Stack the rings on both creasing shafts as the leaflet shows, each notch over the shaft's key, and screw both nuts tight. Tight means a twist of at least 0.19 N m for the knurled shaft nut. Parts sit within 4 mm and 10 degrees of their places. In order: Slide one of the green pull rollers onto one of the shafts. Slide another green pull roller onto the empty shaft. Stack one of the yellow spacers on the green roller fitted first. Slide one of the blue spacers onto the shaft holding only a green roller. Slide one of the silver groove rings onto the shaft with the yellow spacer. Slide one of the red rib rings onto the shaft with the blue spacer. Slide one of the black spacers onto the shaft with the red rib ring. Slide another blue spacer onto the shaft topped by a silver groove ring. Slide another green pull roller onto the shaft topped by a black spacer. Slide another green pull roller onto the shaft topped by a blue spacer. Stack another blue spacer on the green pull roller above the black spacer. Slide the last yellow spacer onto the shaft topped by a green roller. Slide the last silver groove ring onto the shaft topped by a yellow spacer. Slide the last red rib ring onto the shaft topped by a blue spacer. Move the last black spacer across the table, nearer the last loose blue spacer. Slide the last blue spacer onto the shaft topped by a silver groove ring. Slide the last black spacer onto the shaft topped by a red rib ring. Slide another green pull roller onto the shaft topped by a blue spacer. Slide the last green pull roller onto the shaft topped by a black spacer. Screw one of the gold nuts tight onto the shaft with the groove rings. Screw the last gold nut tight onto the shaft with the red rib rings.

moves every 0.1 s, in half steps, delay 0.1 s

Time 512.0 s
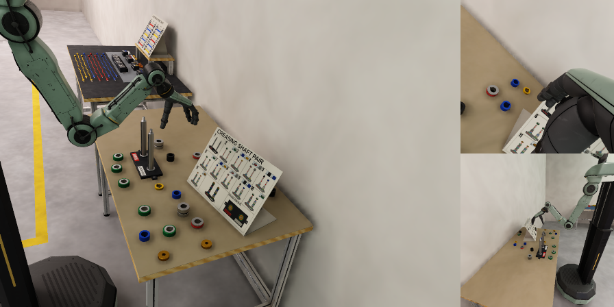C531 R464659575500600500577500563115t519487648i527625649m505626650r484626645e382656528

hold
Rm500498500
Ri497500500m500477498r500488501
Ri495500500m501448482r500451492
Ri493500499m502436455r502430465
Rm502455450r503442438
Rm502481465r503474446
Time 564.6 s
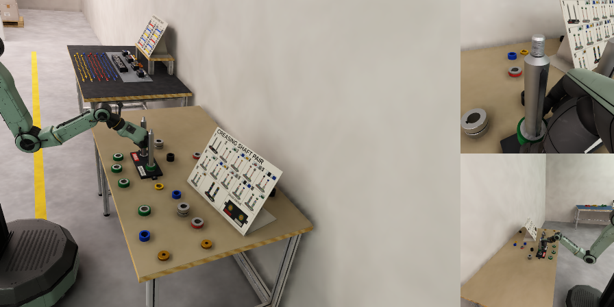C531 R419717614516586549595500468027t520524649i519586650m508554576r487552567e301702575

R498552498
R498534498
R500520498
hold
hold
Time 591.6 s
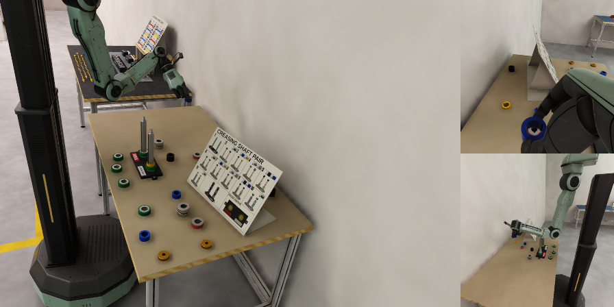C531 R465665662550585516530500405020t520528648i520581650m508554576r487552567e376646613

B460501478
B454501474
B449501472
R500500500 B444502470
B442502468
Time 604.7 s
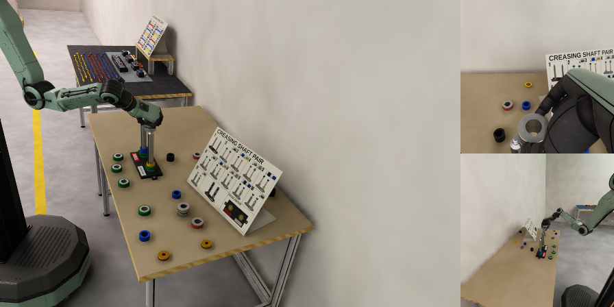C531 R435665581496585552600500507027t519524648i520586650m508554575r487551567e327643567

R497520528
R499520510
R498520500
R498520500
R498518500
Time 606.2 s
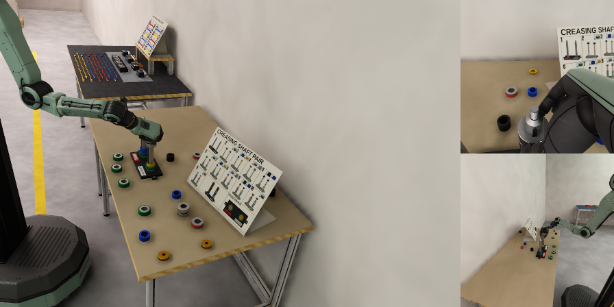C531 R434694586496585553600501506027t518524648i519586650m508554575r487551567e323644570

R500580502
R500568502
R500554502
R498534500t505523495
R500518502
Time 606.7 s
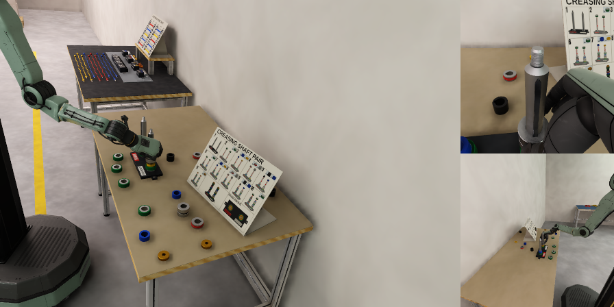C531 R434713586496585553600501506027t518524648i519586650m508554575r487551567e326643569

R500506502
hold
hold
R500504502t503518497i502484496
R500502502t501506499i501495499
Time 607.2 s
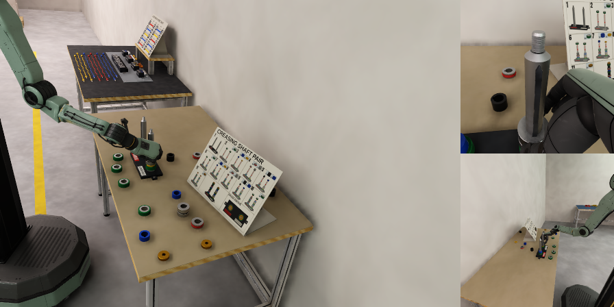C531 R434714586497585552600500506027t519524648i520586650m508554575r487551567e326643569

Rt499500500i500501500
hold
Rt500499500i500501500
hold
Rt500497500i500503500
R499496490t500494500i500508500m500499504r500499503
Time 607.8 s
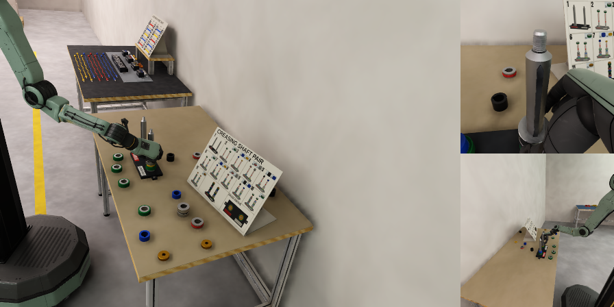C531 R434714586497585552600500506031t519521648i519589650m508554575r487551567e326643569

R501488472t501491500i500510500m500498508r500497507
R499480450500502500500t501492500i500510500m500498509r500497508
R497474431502504500500i500505500m500499508r500499507
R486474420506510501500t500498500m499500506r500500505
R475476413510518499500r500500504
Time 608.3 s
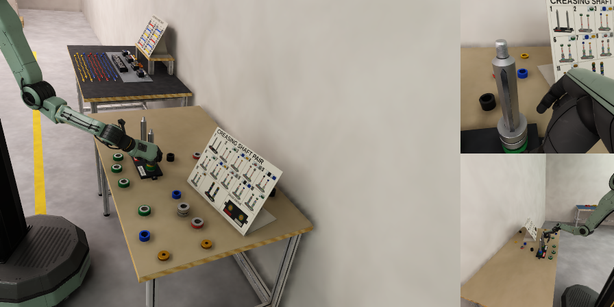C531 R433709571499584554600500501046t520511649i519600650m508552587r487548577e325643565

R465480410512522499500
R463482408512522499500m500500501
R469484414510520499500
R473486427508518501500
R480488444508514501500
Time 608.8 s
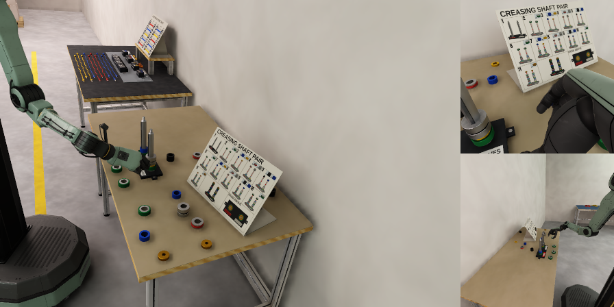C531 R425703548512578562598500481046t520511648i519600650m508552589r487548580e317645560

R486492462506510501500
R492496479502506500500
hold
hold
hold
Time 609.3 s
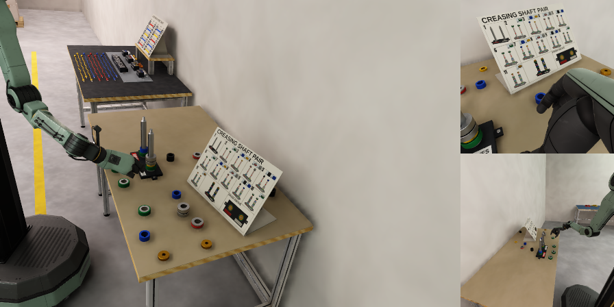C531 R423702542515576563597500476046t520511648i519600650m508552589r487548580e315645559

R500500500
B501500501
B505500505
B513500514
B521500523
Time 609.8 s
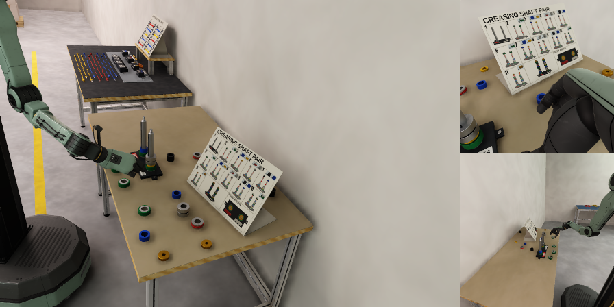C531 R425702545514576563598500478046t520511648i519600650m508552589r487548580e318645560

R506504503 B530501532
B537501541
B544502547
R502500502 B549502553
B554503557
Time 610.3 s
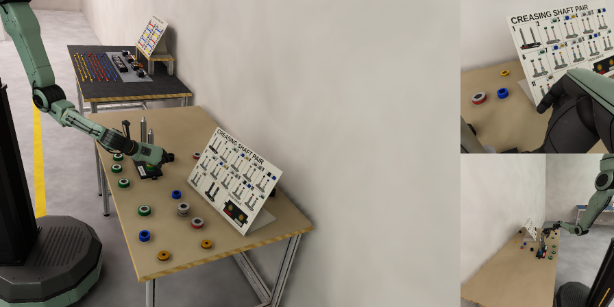C531 R450702572504576565600500494046t520511648i519600650m508552589r487548580e342645569

B558503561
B560504562
B560504564
R500500504 B560504562
B559503560
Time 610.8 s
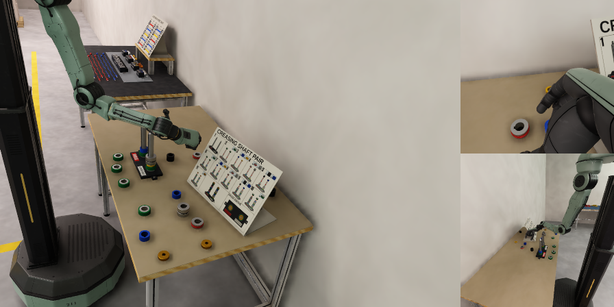C531 R479702620487576563598501519046t520511648i519600650m508552589r487548580e374645591

B556503557
B551503555
B546503549
B540502541
B533502533
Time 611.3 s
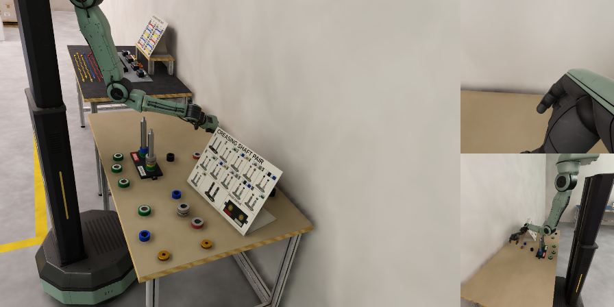C531 R494703664475576559592501538046t520511648i519600650m508552589r487548580e397645614

R498498496 B525501526
B518501516
R499496494 B509501508
hold
hold
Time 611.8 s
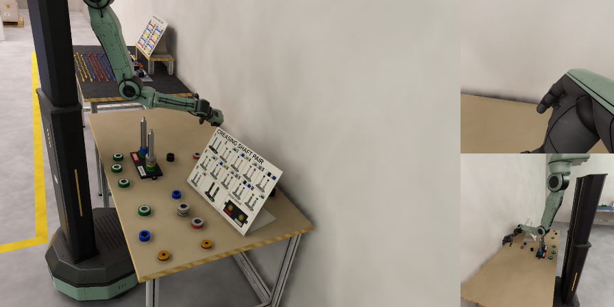C531 R497702676472576558590501543046t520511648i519600650m508552589r487548580e403645621

hold
hold
hold
hold
R500500500
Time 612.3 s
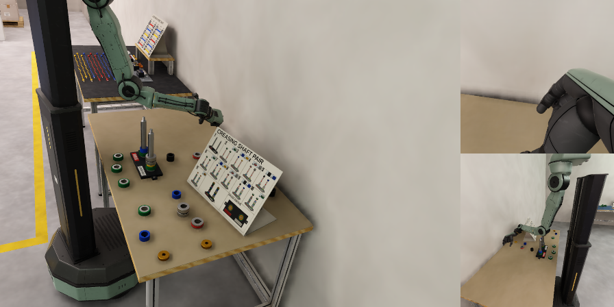C531 R497702676472576558590501543046t520511648i519600650m508552589r487548580e402645621

hold
hold
R500500500500502500500 B500500500
R497502494498512500500
R490502485496522498500
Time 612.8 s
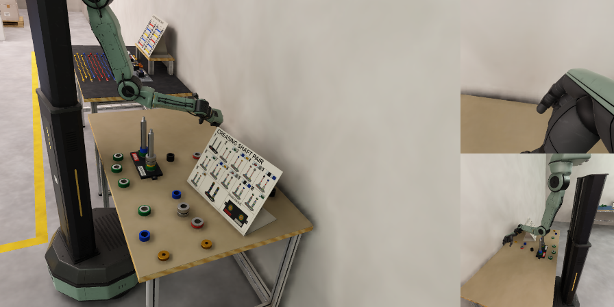C531 R496702675474577559592501540046t520511648i519600650m508552589r487548580e400646621

R480504476494536497500
R477504471492546497500
R477504471490548497500
R479504472492548499500
R481506470492548499500
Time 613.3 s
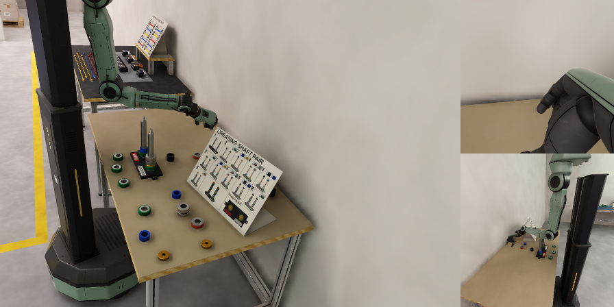C531 R492703668500581558600501500046t520511648i519600650m508552589r487548580e377649620

R483506472492544499500
R485506474494540501500
R485506474494538501500
R484506476494536501500
R486508476494536501500
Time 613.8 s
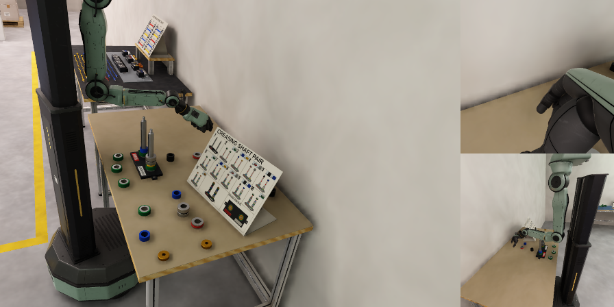C531 R488705660520584550593500462046t520511648i519600650m508552589r487548580e365649617

R487508474496538502500
R485510472496540502500
R483510472496542502500
R483508472498546502500
R483510472498548502500
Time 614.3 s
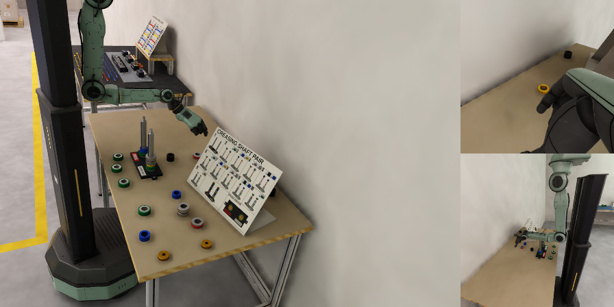C531 R485707651536586536571500430046t520511648i519600650m508552589r487548580e362649615

R481510472498552502500
R481510472498556502500
R481512472500558502500
R479514474500560502500
R480514476498560500500
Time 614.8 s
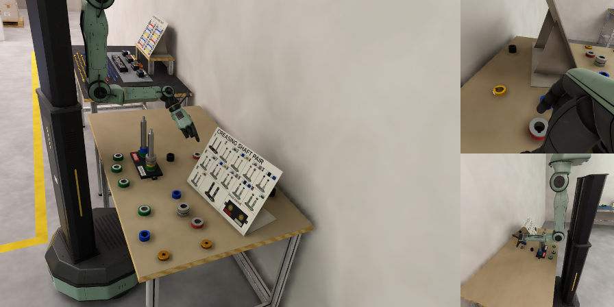C531 R479710642549586513525501403046t520511648i519600650m508552589r487548580e369649617

R484516476498560500500
R488522477500556500500
R494526479500550502500
R500528482500540502500
R507530487500526502500
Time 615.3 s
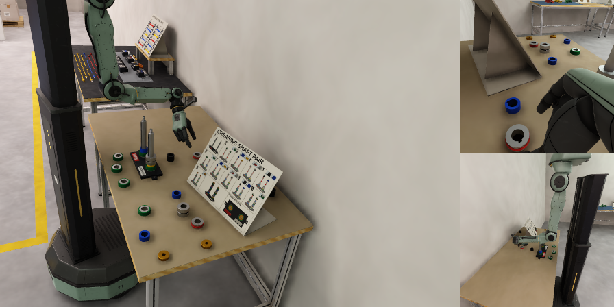C531 R477716635551585488477501403046t520511648i519600650m508552589r487548580e382649626

R509524491500512502500
R504510496500504502500
R500502500
hold
hold
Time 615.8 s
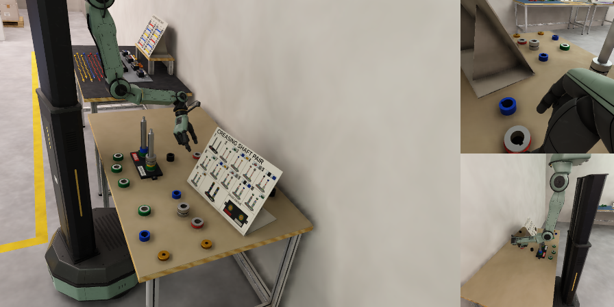C531 R478719634550585485471500404046t520511648i519600650m508552589r487548580e386648628

R510518499t500504500i500497500
R521536494t500506500i500495500
R527544493i500495500
R527544493t500505500i500495500
R521536494t500504500i500495500
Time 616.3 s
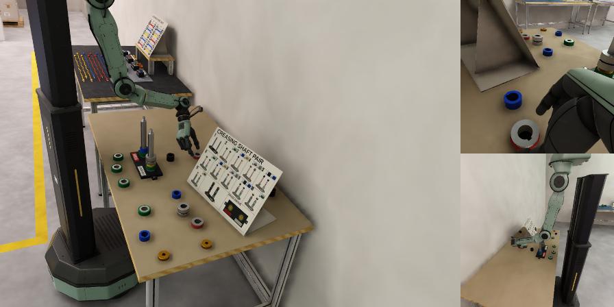C531 R484728633550585485471500404037t520517649i519595650m508552589r487548580e393647632

R513524495500500500500t500504500i500495500
R506510497t500504500i500495500
Rt500504500i500495500
Ri500495500
Rt500504500i500495500
Rt500503500
